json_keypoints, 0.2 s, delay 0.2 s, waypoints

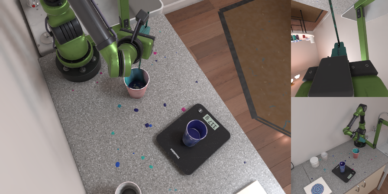R 159 204 265, -62 61 -49, -70 -71 0, 5. Camera 580 -15 829, -37 21 -91, 44 90 2
{"arm": {"points": [234.1, 130.8, 323.7, 167.8, 213.1, 265.4, 150.5, 195.3, 265.3]}}

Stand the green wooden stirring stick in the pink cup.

{"arm": {"points": [239.5, 126.4, 302.3, 173.5, 209.0, 243.9, 155.0, 190.0, 244.0]}}
